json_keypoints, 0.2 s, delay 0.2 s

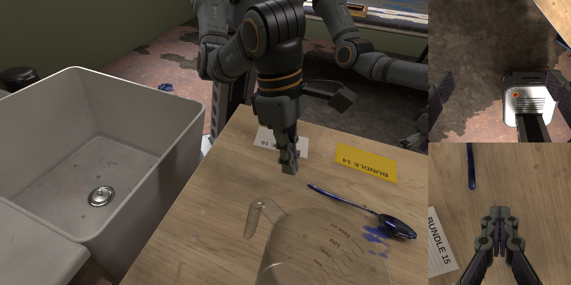R 673 -281 407, 31 20 -93, 50 -86 -1, 0. L 641 217 239, 0 0 -100, 0 -100 0, 106. Camera 883 -523 717, -67 29 -68, 36 93 5
{"right": {"points": [635.7, -304.6, 518.8, 668.0, -272.3, 407.4, 678.1, -289.6, 407.1]}, "left": {"points": [641.1, 216.3, 359.1, 640.8, 153.6, 239.0, 640.9, 279.6, 239.2]}}

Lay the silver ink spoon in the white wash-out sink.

{"right": {"points": [676.8, -242.3, 526.6, 690.5, -203.9, 411.0, 716.0, -246.9, 410.5]}, "left": {"points": [641.1, 216.3, 358.9, 640.9, 153.5, 238.8, 641.1, 279.5, 238.9]}}
